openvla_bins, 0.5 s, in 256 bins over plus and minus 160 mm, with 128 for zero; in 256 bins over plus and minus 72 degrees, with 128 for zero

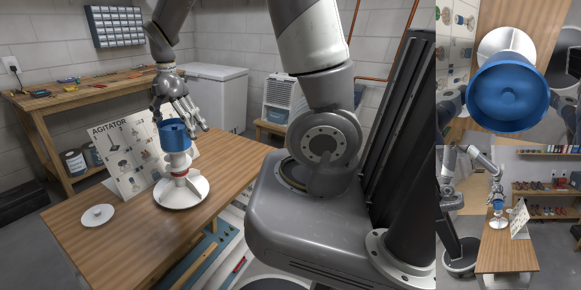R -147 -65 750, 3 87 49, 88 20 -42, 100, tips 0 -63 175, 30 104 173, 0 60 177, -30 95 176. Base. Camera 605, -1 -87 -49

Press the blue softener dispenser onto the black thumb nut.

128 122 125 128 128 128 142 128 128 128 128 128 128 128 128 128 128 128 128 128 128 128
